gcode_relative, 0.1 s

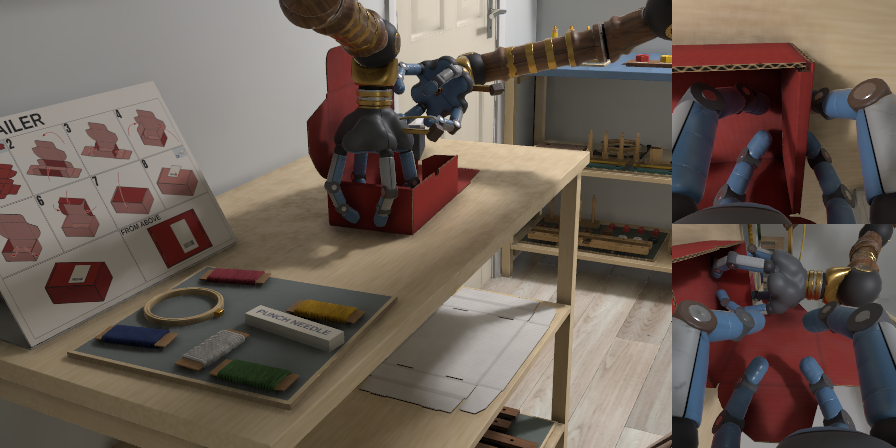R 582 -145 172, -1 100 -5, 70 5 71, 61, tips 0 -40 178, 40 0 179, 0 40 179, -40 0 179. L 560 78 30, -1 12 -99, -75 65 8, 48, tips 0 35 177, 32 -1 176, 1 -32 176, -34 1 176. Base. Camera -83 1254 485, 49 -81 -33, -86 -51 -5

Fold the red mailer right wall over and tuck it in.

T1 G91 G1 X1.8 Y-22.2 Z-7.7 A-4.8 B-3.2 C-1.2 S61.0
T2 G91 G1 X-0.1 Y-0.5 Z-3.5 A-0.1 B-0.2 C0.0 S57.7
T2 M100 (middle) -0.5 -0.9 0.0
